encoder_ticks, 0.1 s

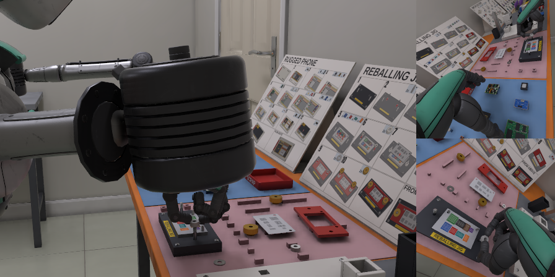R joints 119 37 -96 133 65 -89 98, 435 -32 38, -11 1 -99, 99 -2 -11, 3, tips 17 34 106, 18 59 107, 6 44 68, -10 41 61, -22 40 56. L joints 115 97 -91 111 132 -61 -44, 478 321 90, 0 -30 -96, -63 75 -23, 96, tips 15 12 123, 21 -106 124, 4 -106 125, -13 -107 122, -28 -104 102. Torso joints 98. Base. Camera 276 -734 335, 24 95 -21, 97 -25 0
3406,2472,960,3563,2791,1040,3166,3,17,34,106,18,59,107,6,44,68,-10,41,61,-22,40,56,3351,3152,1009,3308,3550,1359,1550,96,15,12,123,21,-106,124,4,-106,125,-13,-107,122,-28,-104,102,98,0,0,2048

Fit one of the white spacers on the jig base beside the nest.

3395,2475,972,3530,2840,1050,3129,1,17,35,105,18,58,107,6,44,68,-10,41,62,-21,40,56,3351,3152,1009,3309,3550,1358,1550,96,15,12,123,21,-106,124,4,-106,125,-13,-107,122,-28,-104,102,98,0,0,2048
